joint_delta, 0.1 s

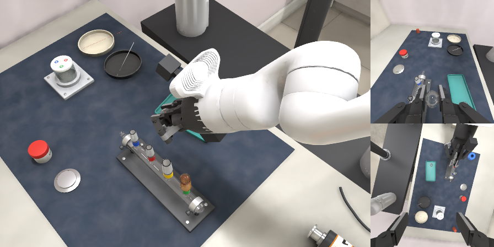R joints 28 -3 2 83 -4 94 79, 338 -163 1192, 6 11 -99, 96 27 9, 85. L joints -36 43 -77 123 27 12 29, 420 30 964, 16 -71 -68, -98 -22 0, 22. Camera 615 344 1451, -35 -46 -82, -77 64 -4

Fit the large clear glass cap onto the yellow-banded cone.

R500501500499501501499500 L443538472466508559532478
